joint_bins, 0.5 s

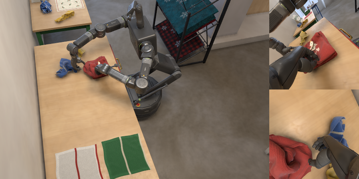R joints 102 -14 -99 21 101 -92 19, 586 35 828, -63 -17 -76, 73 20 -65, 43, tips 15 18 124, 21 76 125, 4 76 125, -13 77 122, -28 79 109. L joints 82 64 -71 113 109 -60 -38, 440 177 845, 2 -11 -99, -17 98 -11, 0, tips 18 -51 120, 29 -56 125, 5 -54 124, -12 -51 121, -27 -53 110. Torso joints 175. Base. Camera 690 1542 2383, -24 -57 -78, -95 31 6

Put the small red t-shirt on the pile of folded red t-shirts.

127 128 128 128 127 129 129 115 128 128 128 128 128 128 128 128 128 128 128 128 128 128 128 128 128 128 128 128 128 128 0 128 128 128 128 128 128 128 128 128 128 128 128 128 128 128 128 128 128 128
